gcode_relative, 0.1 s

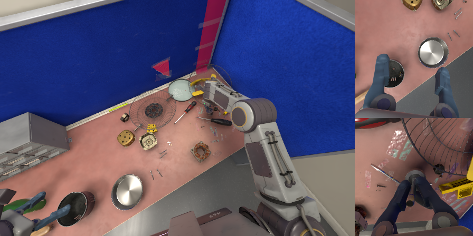R 508 -295 89, -4 -14 -99, 56 -82 9, 7. L 240 342 307, 36 -22 -91, -62 -78 -5, 72. Base. Head -17 66. Camera 217 -17 714, 39 -12 -91, -29 -96 0

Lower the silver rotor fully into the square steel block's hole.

T1 G91 G1 X-1.2 Y-1.0 Z5.6 A2.7 B-0.3 C3.1 S0.0
